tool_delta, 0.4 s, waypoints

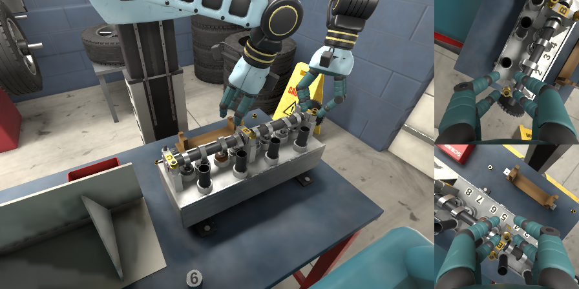R 39 308 459, -26 96 12, 43 0 90, 21, tips 19 -18 131, 19 19 131, -19 19 131, -19 -19 131. L 230 309 481, -17 96 -23, -81 0 58, 20, tips 19 18 131, 19 -18 131, -19 -18 131, -19 18 131. Base. Camera 509, 0 66 75, 100 0 0

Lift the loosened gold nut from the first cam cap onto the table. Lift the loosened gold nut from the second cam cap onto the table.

R497506507486500545499t500499500i500499500m500500500r500500500 L498507507487501546501m500500500r500500500 B500500500
